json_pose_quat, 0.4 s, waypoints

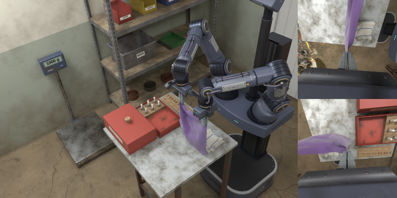R 463 -96 273, 0 -1 -100, 1 -100 1, 2. L 488 104 272, 0 0 -100, -100 -1 0, 2. Base. Camera 1198 813 1301, -38 -66 -65, -82 57 -9
{"right": {"position": [0.463, -0.096, 0.273], "rotation": [0.003, 1.000, 0.007, -0.001], "gripper": 0.002}, "left": {"position": [0.488, 0.104, 0.272], "rotation": [0.000, 0.712, -0.702, 0.000], "gripper": 0.002}, "base": [0.000, 0.000, 0.000]}

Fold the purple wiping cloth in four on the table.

{"right": {"position": [0.465, -0.096, 0.250], "rotation": [0.003, 1.000, 0.008, 0.000], "gripper": 0.000}, "left": {"position": [0.490, 0.105, 0.250], "rotation": [0.000, 0.713, -0.702, 0.000], "gripper": 0.000}}
